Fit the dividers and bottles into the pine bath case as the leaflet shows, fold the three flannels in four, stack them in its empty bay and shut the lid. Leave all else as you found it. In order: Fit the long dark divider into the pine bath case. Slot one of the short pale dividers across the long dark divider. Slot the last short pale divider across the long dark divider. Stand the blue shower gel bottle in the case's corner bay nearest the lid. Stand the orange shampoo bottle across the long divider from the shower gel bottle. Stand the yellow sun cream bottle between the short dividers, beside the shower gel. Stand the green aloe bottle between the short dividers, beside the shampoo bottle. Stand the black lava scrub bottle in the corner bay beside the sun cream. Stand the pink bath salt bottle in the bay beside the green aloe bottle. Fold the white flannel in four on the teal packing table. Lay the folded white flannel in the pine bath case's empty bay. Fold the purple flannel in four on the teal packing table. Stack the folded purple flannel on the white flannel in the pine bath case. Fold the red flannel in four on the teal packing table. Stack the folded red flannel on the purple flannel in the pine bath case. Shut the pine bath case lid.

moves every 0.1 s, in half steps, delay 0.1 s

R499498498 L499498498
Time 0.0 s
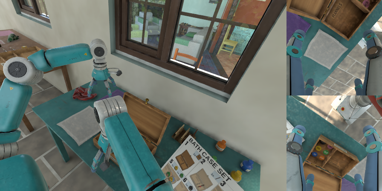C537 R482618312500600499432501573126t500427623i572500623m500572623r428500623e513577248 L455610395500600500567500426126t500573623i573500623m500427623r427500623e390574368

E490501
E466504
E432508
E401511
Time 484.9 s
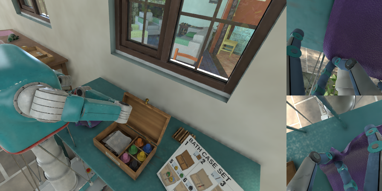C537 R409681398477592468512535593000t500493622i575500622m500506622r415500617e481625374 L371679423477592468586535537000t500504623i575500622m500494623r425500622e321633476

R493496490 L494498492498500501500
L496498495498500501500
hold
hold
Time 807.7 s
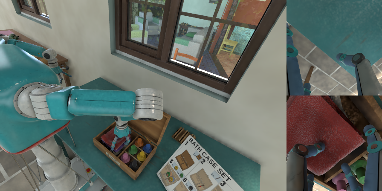C537 R482681371500600500579500439048t500468623i573500623m500529623r427500623e507573331 L349662482511599492579486441084t500515623i594500611m500417618r404500608e272592480

R499488497
R498480499
R498474499
R500464500e497488472
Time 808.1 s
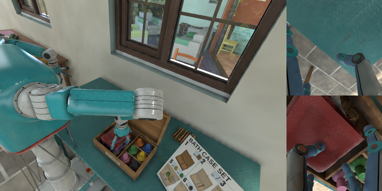C537 R482679371500600500579500439049t500468623i573500623m500530623r427500623e507572329 L349662482511599492579486441084t500515623i594500611m500417618r404500608e272592480

R500456500
R497450501
R499448504500498500500
R499450504
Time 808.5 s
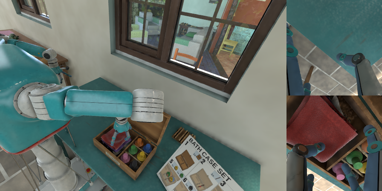C537 R482670371500600500579500439049t500468623i573500623m500530623r427500623e506568324 L349662482511599492579486441084t500515623i594500611m500417618r404500608e272592480

R501454504500498500500
R501460504
R499468504
R499478502
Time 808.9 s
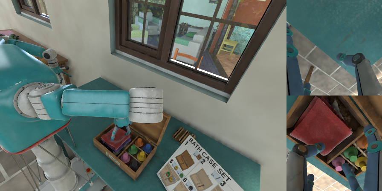C537 R482661372500600500580500440049t500468623i573500623m500530623r427500623e505563320 L349662482511599492579486441084t500515623i594500611m500417618r404500608e272592480

R500486500
hold
hold
hold
E498491
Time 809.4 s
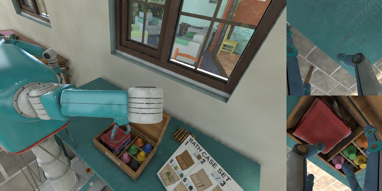C537 R482659373500600500580500440049t500468623i573500623m500530623r427500623e504562318 L349662482511599492579486441084t500515623i594500611m500417618r404500608e272592480

E493468
E486438
E481414
E480409
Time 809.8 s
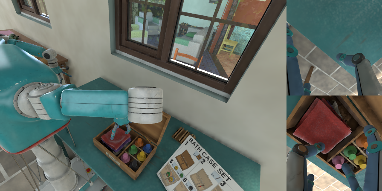C537 R482659373500600500580500440049t500468623i573500623m500530623r427500623e504562318 L349662482511599492579486441084t500515623i594500611m500417618r404500608e272592480

E484427
hold
hold
hold
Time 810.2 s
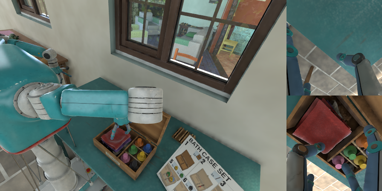C537 R482659372500600500580500440049t500468623i573500623m500530623r427500623e504562319 L349662482511599492579486441084t500515623i594500611m500417618r404500608e272592480

hold
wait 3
R500498500
R502498502 B499500500
R503498505 B498500500
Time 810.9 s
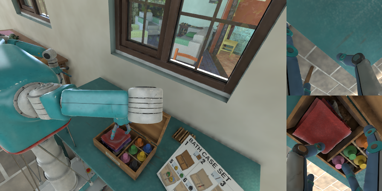C537 R482659373500600500580500440049t500468623i573500623m500530623r427500623e504562319 L349662482511599492579486441084t500515623i594500611m500417618r404500608e272592480

R503496505 B496500500
R505496507 B495500500
R507498508 B494500500
R508498510 B493500500
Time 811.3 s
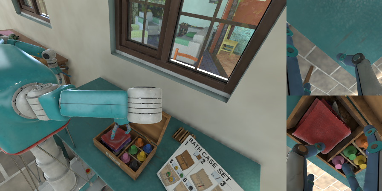C537 R482659373500600500580500440049t500468623i573500623m500530623r427500623e503562318 L348662481511599492579486441084t500515623i594500611m500417618r404500608e272592479

R510498512 B491500500
R511496515e500494516 B490500500
R511496517 B489500500
R512498519 B488500500
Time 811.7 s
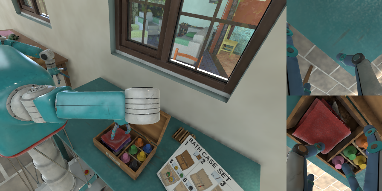C537 R482659373500600500580500440049t500468623i573500623m500530623r427500623e501561318 L346662478511599492579486441084t500515623i594500611m500417618r404500608e269592476

R514498519 B487500500
R516498520 B486500500
R518498522 B486500500
R518498522 B485500500
